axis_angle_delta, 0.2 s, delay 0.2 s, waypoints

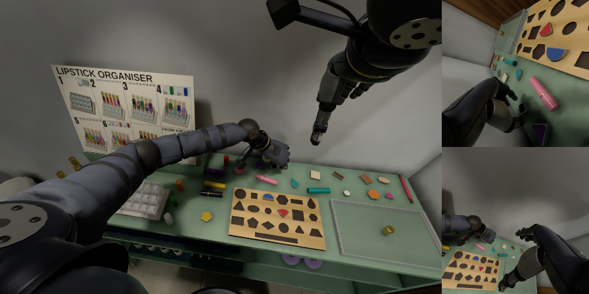R 441 -13 415, 0 0 -100, 100 0 0, 96, tips 15 -12 123, 21 106 124, 4 106 125, -13 107 122, -28 104 102. L 615 33 30, 40 -2 -92, 6 100 0, 22, tips 15 -21 125, 15 -72 126, 7 -43 74, -10 -40 66, -22 -39 60. Base. Camera 122 32 642, 60 27 -75, 41 -91 0

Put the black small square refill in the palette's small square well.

right position: 0.0 0.0 0.0
left position: 0.2 0.0 -0.1; rotation: 0.08 -0.61 -0.79 0.2; gripper: 2.2; thumb: 0.0 0.0 0.0; index: 0.0 0.0 0.0; middle: 0.0 0.0 0.0; ring: 0.0 0.0 0.1; little: 0.0 0.0 0.0
base: 0.0 0.0 -0.1
